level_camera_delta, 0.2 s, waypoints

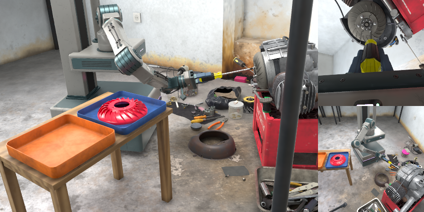R 217 579 1586, 98 -19 -11, 22 77 59, 31. Base. Camera 952, -2 42 91, 100 6 0

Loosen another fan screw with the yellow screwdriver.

R503499502457510506490 B500500500
